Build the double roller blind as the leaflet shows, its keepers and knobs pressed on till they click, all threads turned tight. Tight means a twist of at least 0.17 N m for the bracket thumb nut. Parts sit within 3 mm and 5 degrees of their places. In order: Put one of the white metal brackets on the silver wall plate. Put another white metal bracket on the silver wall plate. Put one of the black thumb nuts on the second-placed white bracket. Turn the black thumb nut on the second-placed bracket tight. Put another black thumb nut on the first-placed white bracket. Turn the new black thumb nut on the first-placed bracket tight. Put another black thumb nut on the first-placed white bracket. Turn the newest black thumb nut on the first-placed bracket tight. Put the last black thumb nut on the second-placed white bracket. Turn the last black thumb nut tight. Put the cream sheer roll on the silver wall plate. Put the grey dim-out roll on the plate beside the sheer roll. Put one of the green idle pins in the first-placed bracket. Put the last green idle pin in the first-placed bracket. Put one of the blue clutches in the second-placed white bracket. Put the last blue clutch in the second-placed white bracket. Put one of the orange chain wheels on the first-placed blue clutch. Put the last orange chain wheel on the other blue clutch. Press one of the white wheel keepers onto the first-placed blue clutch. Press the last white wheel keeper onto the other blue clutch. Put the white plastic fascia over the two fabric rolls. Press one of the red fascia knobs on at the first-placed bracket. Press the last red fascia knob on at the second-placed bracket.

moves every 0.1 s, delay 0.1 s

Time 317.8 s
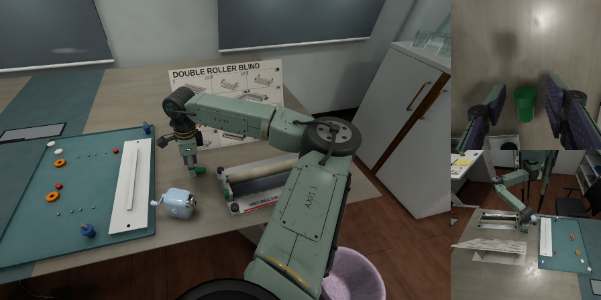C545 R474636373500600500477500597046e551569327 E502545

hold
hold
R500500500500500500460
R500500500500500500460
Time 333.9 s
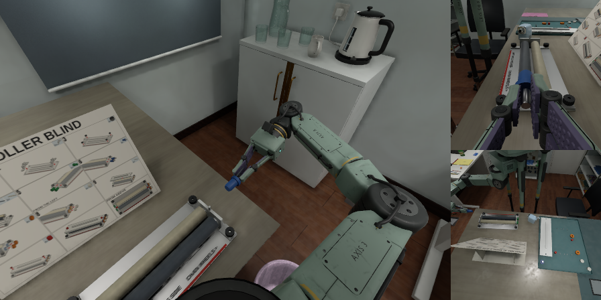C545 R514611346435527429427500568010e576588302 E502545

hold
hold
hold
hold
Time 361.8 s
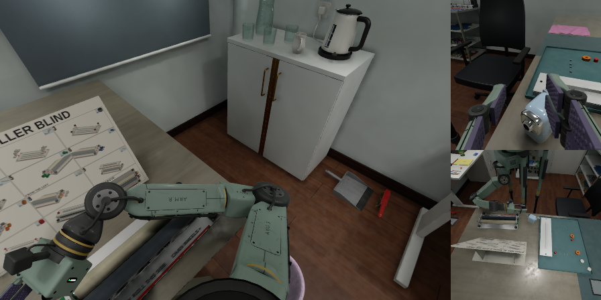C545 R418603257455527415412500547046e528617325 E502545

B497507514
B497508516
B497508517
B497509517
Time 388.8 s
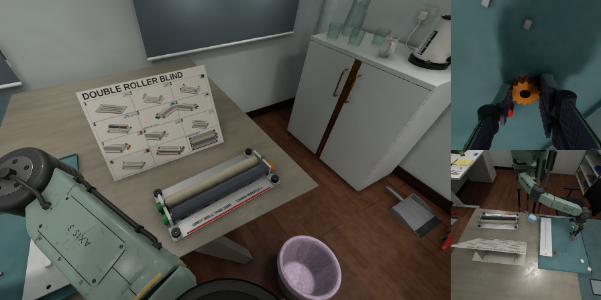C545 R329638293477596516443500418029e430565303 E502545

hold
hold
hold
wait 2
R501488500
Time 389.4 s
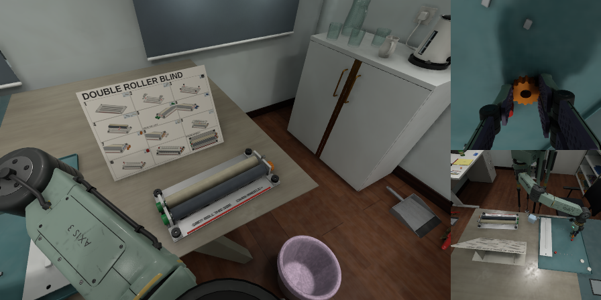C545 R329638293477596516443500418028e430565303 E502545

R504477501498501501500
R516470503494506503500
R530472504490510505500e535477534
R540471507486513508500
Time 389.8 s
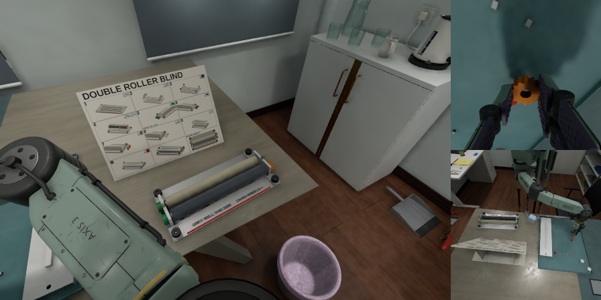C545 R334629293475596512438494421028e439557311 E502545

R546472507483515508500
R550474508480517508500
R551478507479517507500
R553481508478517507500
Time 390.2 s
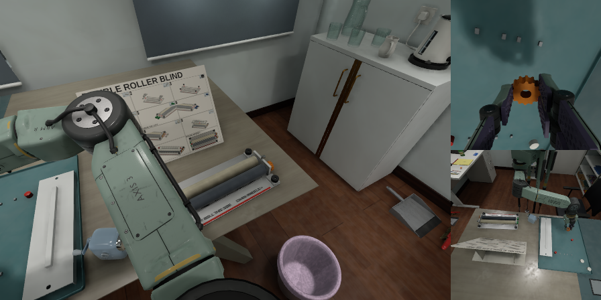C545 R353618296464593496425468442028e465552329 E502545

R553483508478516506500
R553485508477516504500
R555487508476516503500
R554489508475515502500
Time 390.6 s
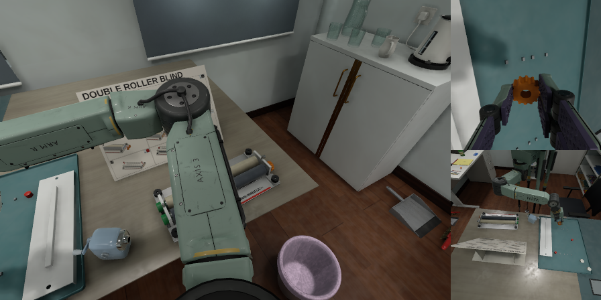C545 R376610299453585478418448475028e496557338 E502545

R555491508474515502500
R556492509473515501500
R557494509473513500500e572535489
R556496508473512498500e566535483
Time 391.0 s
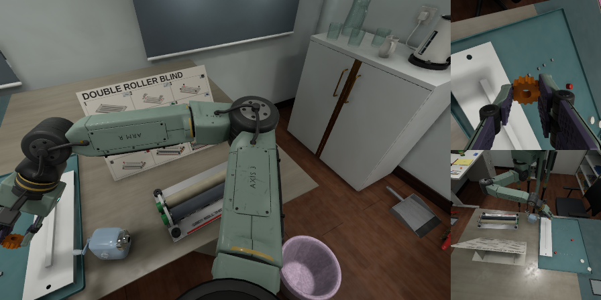C545 R399607303443572460419443513028e528570337 E502545

R555498507473511497500
R556500508472510497500
R556501509472509496500
R555506508472507495500
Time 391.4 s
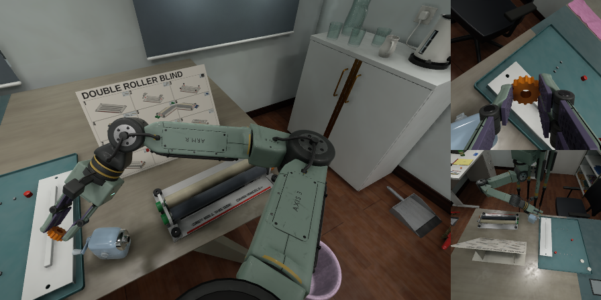C545 R423605307437555445422458546028e553586325 E502545

R554509508472506494500e539528464
R553512508472505494500e534523464
R549514507475504494500
R538512506481502495500
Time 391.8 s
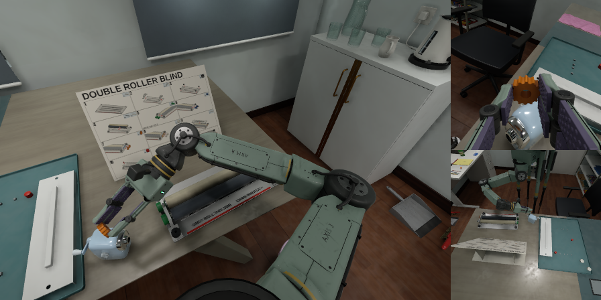C545 R445610310435536433425486565028e568597310 E502545

R525508504487501497500
R512504502493500498500
R504502501
hold
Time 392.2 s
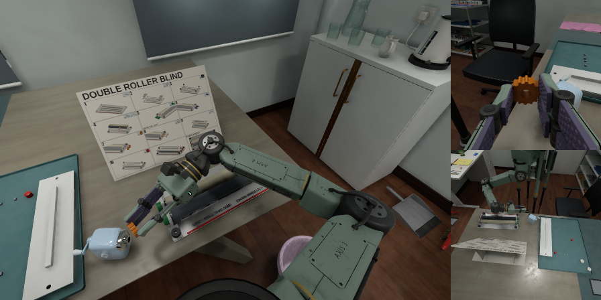C545 R455612311435527429426500568028e570599306 E502545

hold
B501500499
B509499492
B522497480
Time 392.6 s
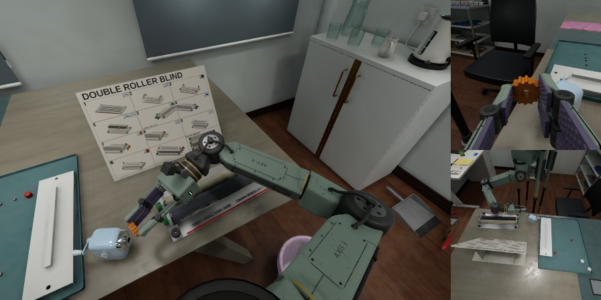C545 R455612312435528429426500567028e570599306 E502545

B536494466
B548492454
B555490448
B558490445
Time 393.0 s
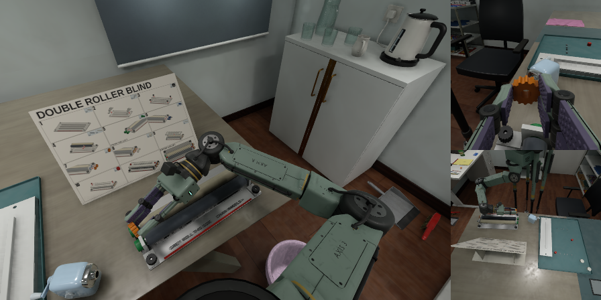C545 R455612311435528429426500568028e570599306 E502545

B556490447
B549492453
B537494464
B523496477
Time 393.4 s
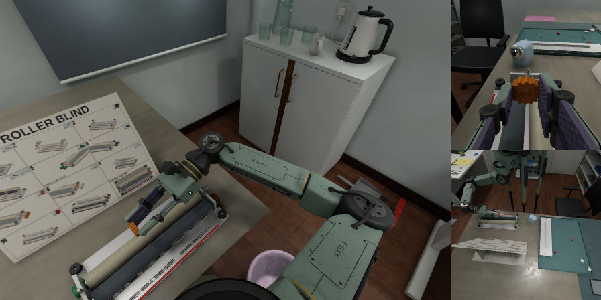C545 R455612311435527429426500567028e570599305 E502545

hold
hold
hold
hold
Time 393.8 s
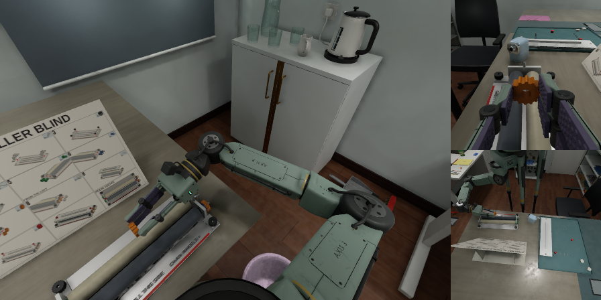C545 R455612311435528429426500567028e570599306 E502545

hold
hold
hold
R508493510
R516487521
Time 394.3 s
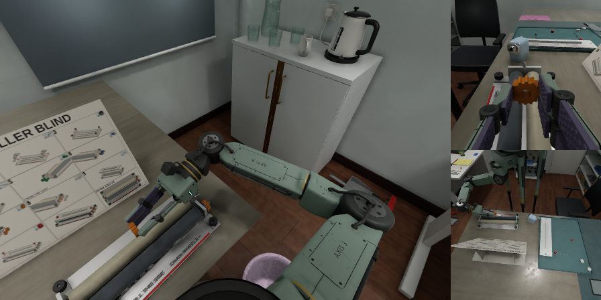C545 R455612312435528429426500567028e570598306 E502545

R525486534
R531492541
R534502544e497494506
R534512544e494497508
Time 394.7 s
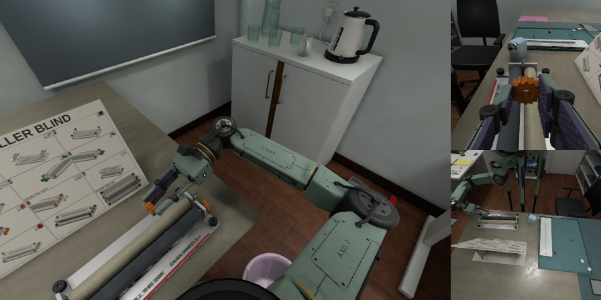C545 R466608326435528429426500568028e570595307 E502545

R532521544e491501510
R530527541e488503512
R529534538
R527538535
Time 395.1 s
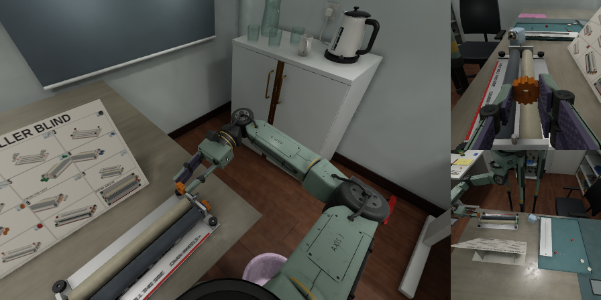C545 R480617345435527429426500568028e566597311 E502545

R523541530
R519542525
R514534518
R509523512
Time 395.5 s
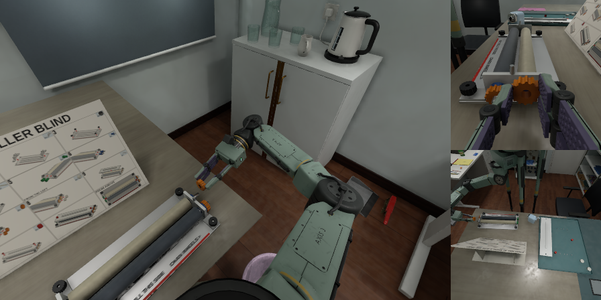C545 R489634357435527429426500568028e558603316 E502545

R504512506
hold
hold
hold
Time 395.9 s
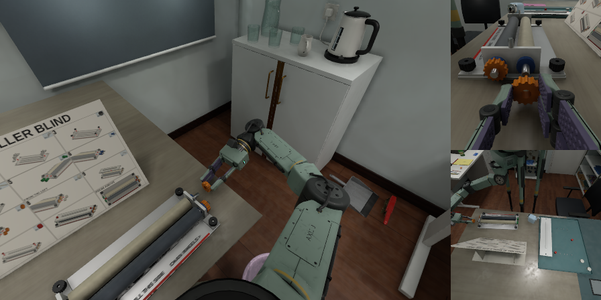C545 R491638359435528429426500567028e556603318 E502545

hold
hold
hold
R500500499
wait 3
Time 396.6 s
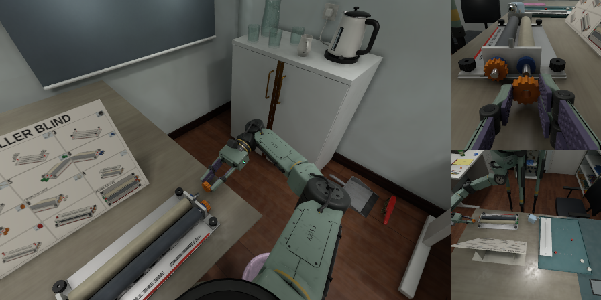C545 R491638359435528429426500567028e557603317 E502545

R495500494
R490500489
R489500488
R491500490e506499496
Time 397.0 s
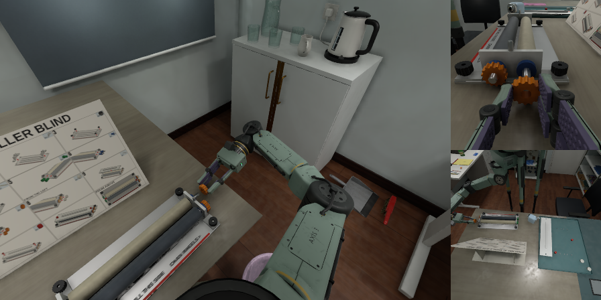C545 R488638355435528429426500567028e558604315 E502545

Re504498497
R499500498
hold
hold
hold
